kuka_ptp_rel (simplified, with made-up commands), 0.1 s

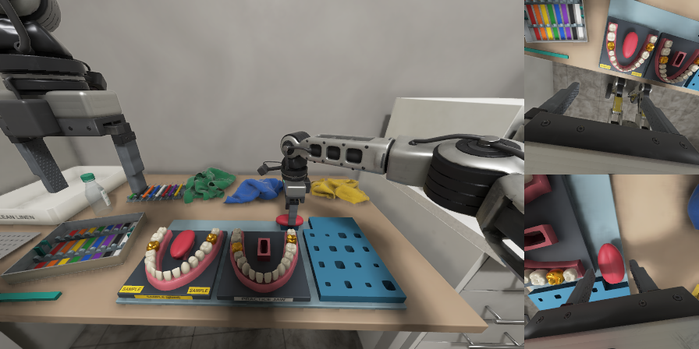R joints 101 13 -105 61 -74 84 -44, 554 -78 64, 0 0 -100, 100 0 0, 62. L joints 139 54 -103 106 -55 108 -126, 352 244 273, 0 0 -100, 0 -100 0, 110. Torso joints 227. Base. Camera 132 1 394, 90 1 -43, 1 -100 0

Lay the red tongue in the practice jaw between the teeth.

R: PTP_REL {A1 -0.59, A2 -0.02, A3 -0.19, A4 0.05, A5 -0.33, A6 -0.59, A7 0.08}
